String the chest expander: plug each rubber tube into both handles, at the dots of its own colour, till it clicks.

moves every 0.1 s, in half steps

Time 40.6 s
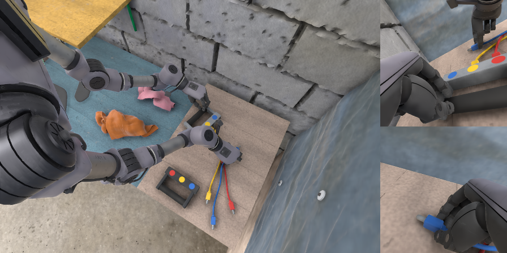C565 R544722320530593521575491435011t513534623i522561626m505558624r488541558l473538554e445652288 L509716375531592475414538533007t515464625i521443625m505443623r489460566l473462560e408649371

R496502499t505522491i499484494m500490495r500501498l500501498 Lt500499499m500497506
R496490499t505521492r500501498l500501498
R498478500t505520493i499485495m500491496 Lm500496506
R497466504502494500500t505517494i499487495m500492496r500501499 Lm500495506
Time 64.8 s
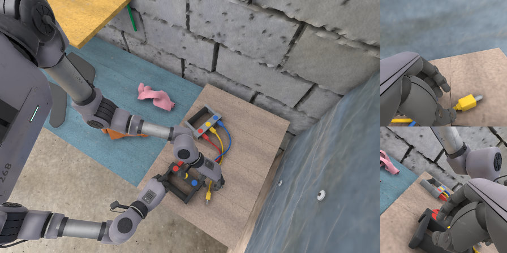C565 R465707284523591535550458575017t515531624i522563625m505563625r489540566l473538560e371648249 L515715282501593463403509521028t515475624i522432625m505432626r489460566l473462559e419653334

L496536477500502500500t500498500i500501500m500502500
L494538477t500495500i500505500m500506500
L495532481t500491500i499508500
L496522489t500496500i500504500m500506500
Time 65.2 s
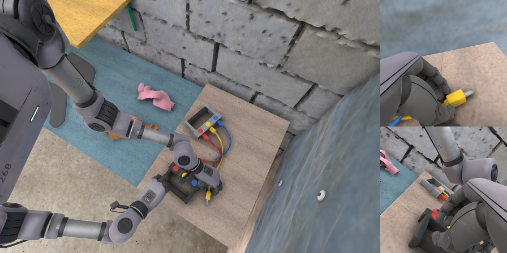C565 R466707284524591535550458575017t515531624i522563625m505563625r489540566l473538560e371648249 L514722277500593463403509522017t515469624i522437625m505437626r489460566l473462559e421653332

L497512493t500497500i500505500m500506500
Lt500495499i500503499m500503499
Lt502482494i499509497m500507497r500500498l500500498
L496504499t504470487i499514494m500511494r500500497
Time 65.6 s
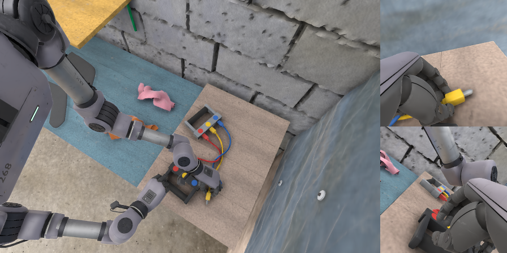C565 R466707284523591535550458575017t515531624i522563625m505563625r489540566l473538560e371648249 L514722277501593463403509522012t515467624i522438625m505442625r489460566l473462559e421653331

Li499516494l500500497
Lt504473488m500512494r500500497
Lt504473488r500500497l500500498
Ll500500498
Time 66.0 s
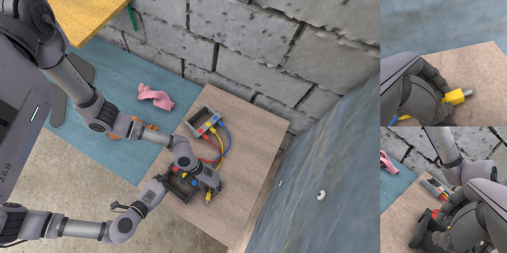C565 R466707284523591535550458575017t515531624i522563625m505563625r489540566l473538560e371648249 L514722277500593463403509522010t515465623i522438625m505442624r489460561l473462555e421653331

Lt504475489r500500497l500500498
L498500500t503476490i499515495m500511495l500499498
L498492500t503477490r500499497l500499498
Ri500498500m500499500 L500478500t503477491l500499498
R500500498t500504500i500495500m500495500 L500458502t503478491m500510495r500499498l500499498
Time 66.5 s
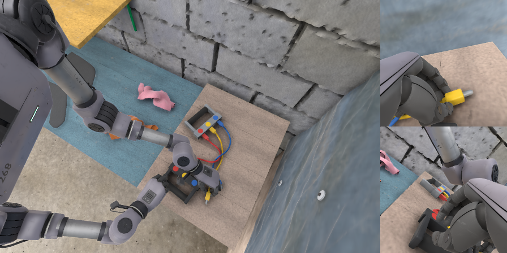C565 R465707284523591535550458575017t515531624i522562625m505563625r489540566l473538560e371648249 L514721277500593463403509522010t514465623i522438625m505442624r488459558l473461553e420653331

R507502495 L499448508500504500500t503478492i499514496m500510496r500499498
R527504484500504500500m500496500 L489456531500510500500t503479492l500499499
R547508475500508500500t500503501 L480472556500518500500r500499499l500499499
R549518474500508500500t500503499i500497499m500498499r500500499 L474486579498526500500
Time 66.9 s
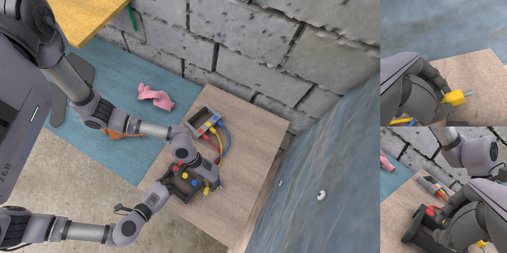C565 R470708281524591535552458574008t515535624i521558625m505558625r489540566l473538560e374650246 L512712283498593464405509528010t514465624i522438626m505442625r488458556l472460551e416654336

R538528480500508500500t500499500i500499500m500499500r500499500 L468496592498530500500t503481493i499513496m500509496
R522538490t500501500r500499500 L465500600500532500500t503482494i499512496m500508496
R507544497i500501501m500501501 L464502595500532502500t502483495m500508497
R500540500i500501500 L468510580500528500500t502484495m500507497
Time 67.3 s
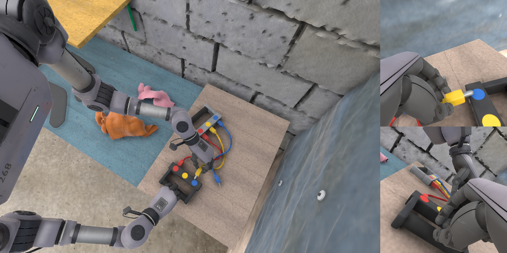C565 R476715278525591534555458572006t515536624i521557625m505557625r489539566l473538560e380652244 L505711302490593465413509548011t514466624i522438626m505442625r488457556l472460551e415653354

R500530500r500501500 L474522556500520500500i499511497
R498522500 L482536525500512500500t502485495i499510497
R496526497 L488540502t502486495m500506497
L493534491t502487496i499509497m500506498
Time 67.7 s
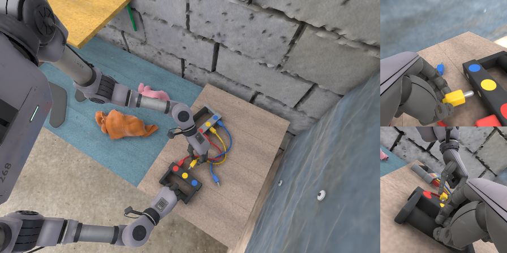C565 R476717278527590535554456572006t516537624i521558625m505558623r489540566l473538560e382652244 L500717309487593465418510557011t514466624i522438626m505442625r488457556l472460551e415653358

Rt500503499i500499500m500501502 L495524493t502488496
Rt500507498i500496499m500499501r500500498l500500498
Rr500500497
R498522500l500500497 Lm500505498
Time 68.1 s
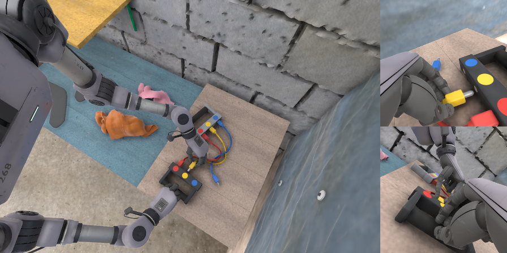C565 R476717278527590535554456572004t515540623i521559626m505559623r489540564l473538558e382652244 L500721308487593466418510557011t514467624i522439626m505443625r488457556l472460551e415653357

Rr500500497 L500500500
Rl500500498 L500500498
Rr500501498l500501498 L501498496500498500500
L499496492502496498500t502483495i499510497m500507497
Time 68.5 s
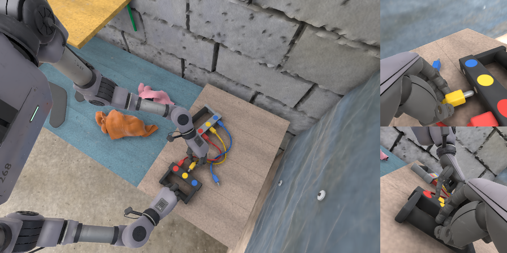C565 R476717278527590535554456571004t515540623i521559626m505559623r489541561l473538555e382652244 L500720308487593466418509556011t514467624i522439626m505443625r488457556l472460551e415653356

L496496489502496498500t504473490i499515495m500512494r500500501l500500501
L490498486t505466485i498519493m500515492
R498522502 L486500485500498502500t505466484
R500522502 L486500485498496502500i498520492m500516492
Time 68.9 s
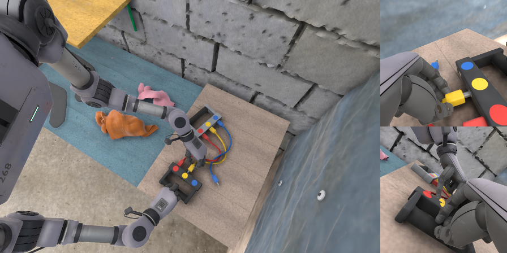C565 R476717278527590535554456571004t515540624i521559625m505559623r488541561l473539555e382652244 L498720306488593466417509554010t513465624i522439626m505443625r488457556l472460552e412653355

R501522504 L486502485495492503500r500500499l500500499
R501522504 L482504485495490505500
R503522507 L484504487495490505500
R503522507 L480504484493492505500
